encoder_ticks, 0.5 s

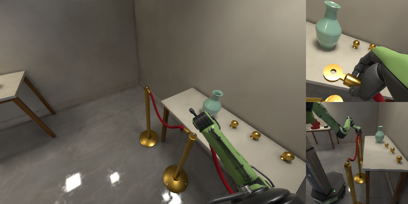R joints 2 38 115 -107 94, 432 -427 959, 20 -1 -98, 3 -100 2, 21, tips 15 28 124, 23 64 125, 6 64 125, -10 42 56. Torso joints 785. Base. Camera 131 -24 1547, 71 -21 -67, -28 -96 0
2073,2481,3359,831,3121,21,15,28,124,23,64,125,6,64,125,-10,42,56,785,0,0,2048

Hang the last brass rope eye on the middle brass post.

1951,2477,3439,902,3127,7,17,52,115,22,51,121,5,53,121,-10,42,56,785,0,0,2048
